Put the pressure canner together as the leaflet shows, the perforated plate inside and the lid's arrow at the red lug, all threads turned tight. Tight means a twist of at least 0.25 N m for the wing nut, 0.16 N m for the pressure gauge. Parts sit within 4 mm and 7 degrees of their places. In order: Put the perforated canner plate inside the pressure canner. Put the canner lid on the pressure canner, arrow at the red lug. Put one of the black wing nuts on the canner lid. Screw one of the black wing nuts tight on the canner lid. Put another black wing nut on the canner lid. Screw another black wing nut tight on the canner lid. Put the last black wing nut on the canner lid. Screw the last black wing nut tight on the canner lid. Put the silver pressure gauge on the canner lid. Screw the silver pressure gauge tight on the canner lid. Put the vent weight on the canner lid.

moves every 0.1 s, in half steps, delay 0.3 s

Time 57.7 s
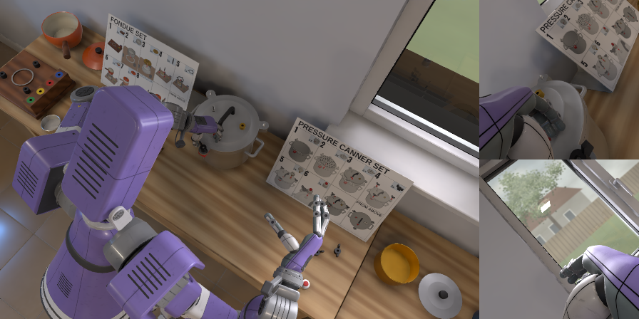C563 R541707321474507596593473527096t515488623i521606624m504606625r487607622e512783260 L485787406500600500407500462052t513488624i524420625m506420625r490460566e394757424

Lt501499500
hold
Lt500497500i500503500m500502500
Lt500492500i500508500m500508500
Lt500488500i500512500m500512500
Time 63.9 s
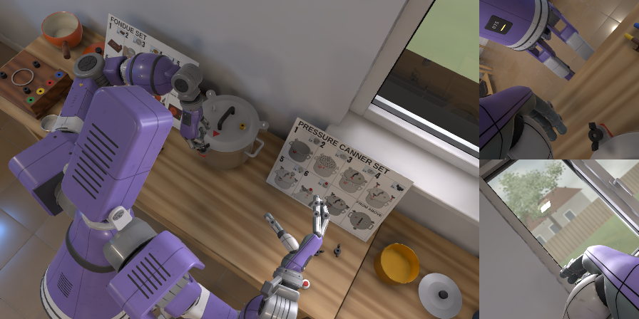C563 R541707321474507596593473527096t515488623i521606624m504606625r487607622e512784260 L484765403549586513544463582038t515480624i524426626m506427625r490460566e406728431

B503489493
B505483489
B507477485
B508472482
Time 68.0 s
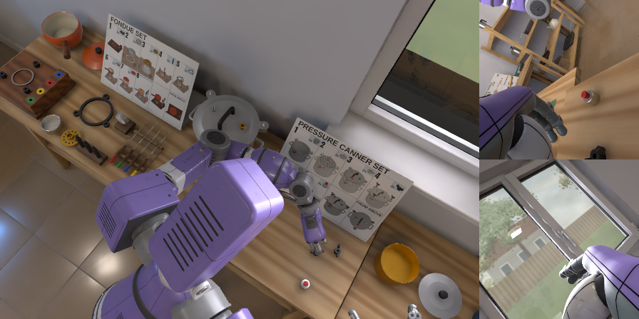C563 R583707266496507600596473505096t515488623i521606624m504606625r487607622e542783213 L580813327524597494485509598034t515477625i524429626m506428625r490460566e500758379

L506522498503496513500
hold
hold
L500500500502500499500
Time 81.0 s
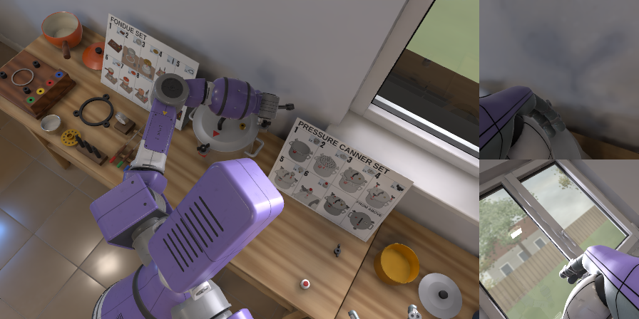C563 R583707266496507600596473505096t515488623i521606624m504606625r487607622e542783213 L529785440500600499527499404056t512492624i523421626m506421625r490460566e464716405

L542500491t506493501e544496490
L539502475t507496501
L526502463t507500501
L511500454t506503501
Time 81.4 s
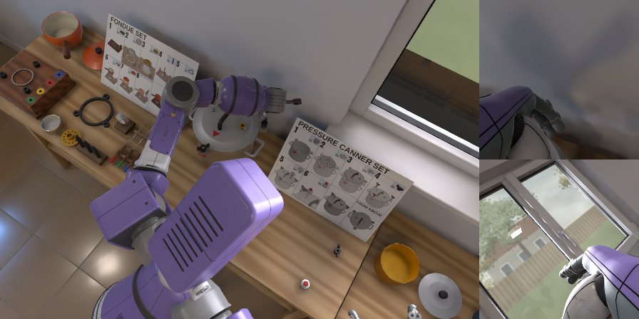C563 R583707266496507600596473505096t515488623i521606624m504606625r487607622e542783213 L537785442500600499527500404047t510482624i523421626m506421625r490460566e472717403

L494500455t504505500
L477500462t502506500
L464502475t499507500
L455502490t497506500
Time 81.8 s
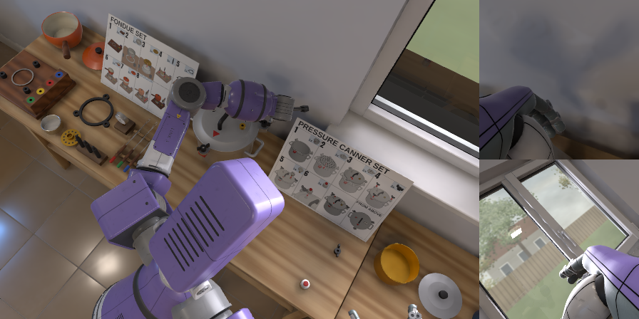C563 R583707266496507600596473505096t515488623i521606624m504606625r487607622e542784212 L540785434500600500527500404044t518480624i523421626m506421625r490460566e474716403

L457502507t496505500
L462500523t495504500e468496506
L477500535t494502500
L489500543t494499500
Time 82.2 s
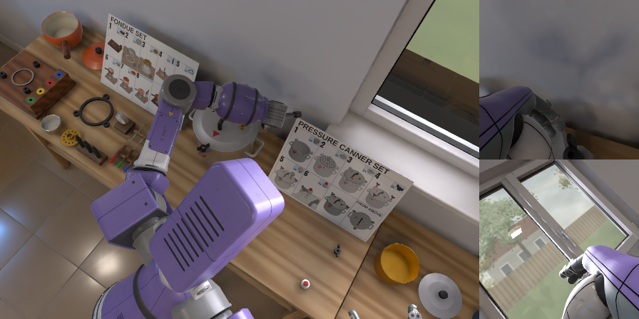C563 R583707266496507600596473505096t515488623i521606624m504606625r487607622e542784213 L532785432500600500527500404051t520487624i523421626m506421625r490460566e466716405

L505502543t495496500
L520502540t496493500
L535500526t499492500
L541500512t502491500
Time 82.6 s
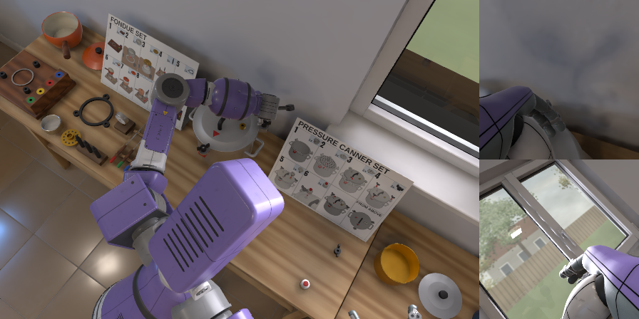C563 R583707266496507600596473505096t515488623i521606624m504606625r487607622e542784213 L529785439500600499527499404057t513493624i523421626m506421625r490460566e464716405

L545500494t505492500
L540500480t507494500
L530502464t507498500e529494491
L515502456t506502501
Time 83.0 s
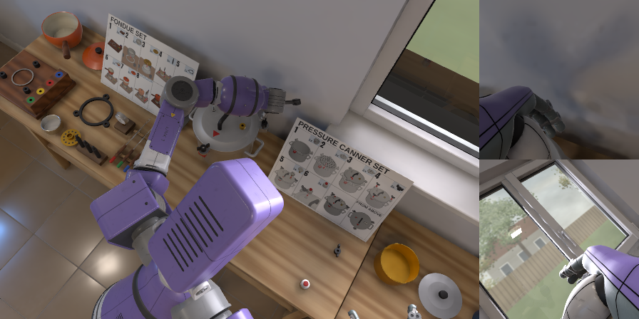C563 R583707266496507600596473505096t515488623i521606624m504606625r487607622e542783213 L536785442500600500527500404047t509483624i523421626m506421625r490460566e472717403

L499500454t504505501
L480502460t502507501
L467500473t500507500
L459502488t498507500
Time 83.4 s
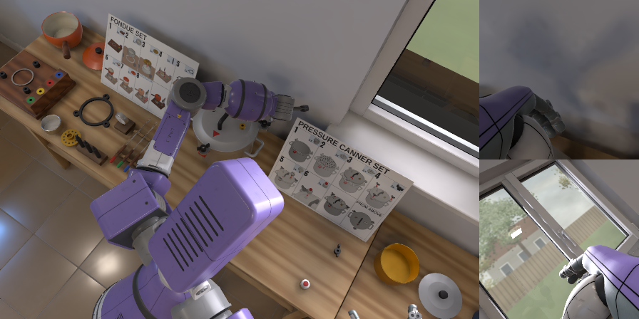C563 R583707266496507600596473505096t515488623i521606624m504606625r487607622e541783213 L540785435500600500527500404044t518479624i523421626m506421625r490460566e474716403

L457502505t496506500
L460502520
L470500533t494502500
L485500541
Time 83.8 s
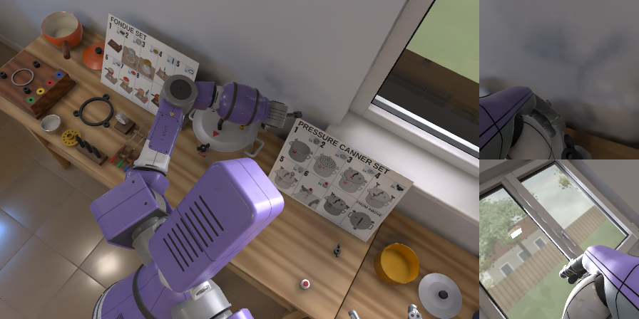C563 R583707266496507600596473505096t515488623i521606624m504606625r487607622e541783213 L533786432500600500527500404051t520487624i523421626m506421625r490460566e467716404

L503500544t495496500e507500499
L518500540t496494500e527496495
L533500530t498492500
L542498517t501491500
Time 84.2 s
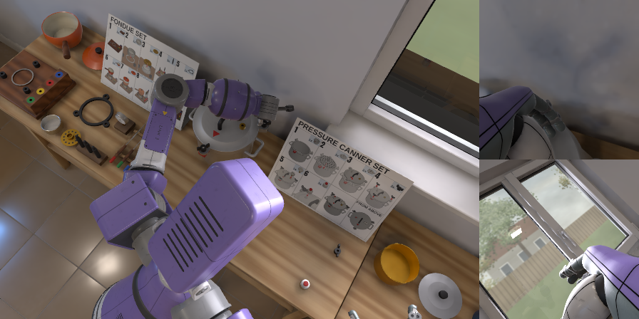C563 R583707266496507600596473505096t515488623i521606624m504606625r487607622e542783213 L529786439500600499527499404057t514493624i523421626m506421625r490460566e464716405

L544502497t504492500
L542500481t507494500
L533502468t507498500
L520502458t506502500
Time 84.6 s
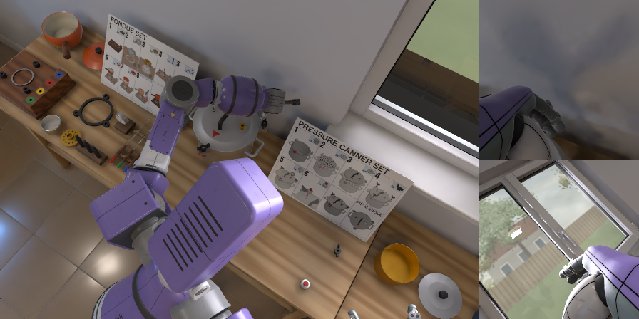C563 R583707266496507600596473505096t515488623i521606624m504606625r487607622e541783213 L536786443500600499527499404048t509483624i523421626m506421625r490460566e472716403

L500502456t504504500
L481500458t502506501
L467500470500498500500t500507501
L460502484t499507501e465490508
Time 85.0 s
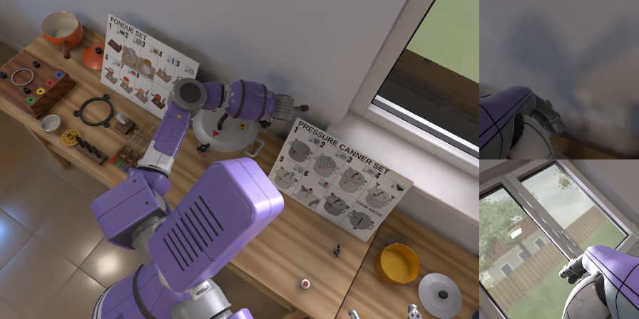C563 R583707266496507600596473505096t515488623i521606624m504606625r487607622e541783213 L540786435500600500527500404044t517479624i523421626m506421625r490460566e475716403

L460502502t497506500
L464500519t496505500
L483502517t495503500
L507506499t494500500
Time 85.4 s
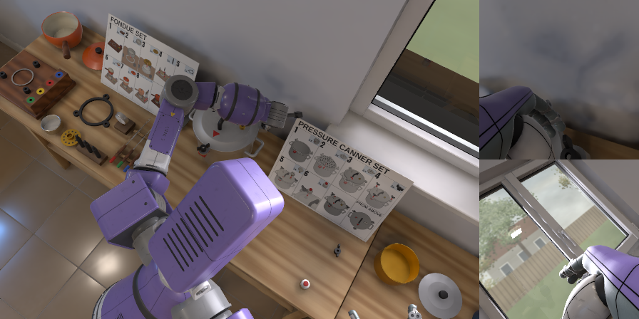C563 R583707266496507600596473505096t515488623i521606624m504606625r487607622e542784213 L533786432500600500528500404050t520486625i523421626m506421625r490460566e468715404

L527508480t494497499
L536506475t497497500
L529506479t501497500
hold
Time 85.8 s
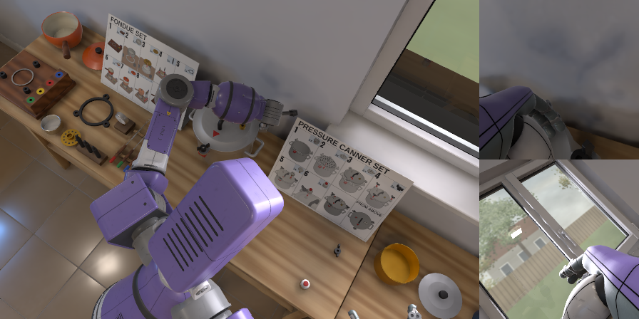C563 R583706266496507600596473505096t515488623i521606624m504606625r487607622e542784213 L533787432500600500528500404053t514489624i523421626m506421625r490460566e468716404

L503500497
hold
hold
hold
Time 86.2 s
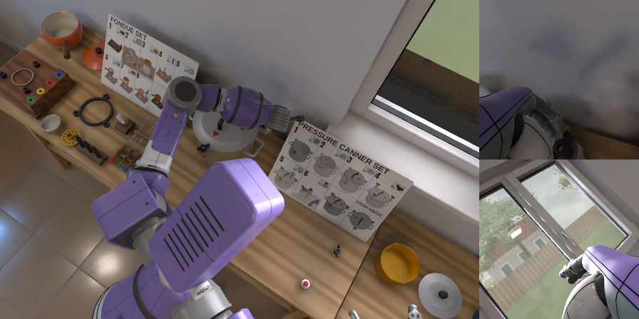C563 R583707266496507600596473505096t515488623i521606624m504606625r487607622e542784213 L537788429500600500528500404050t514486624i523421626m506421625r490460566e472716403

L500500500500490500500t500497500i500503500m500502501
L500500500500480500500t500492500i500509500m500508501
L500500500500484500500t500488500i500513500m500512500
Lt500489500i500513500m500513500
Lt500489500i500512500m500513500
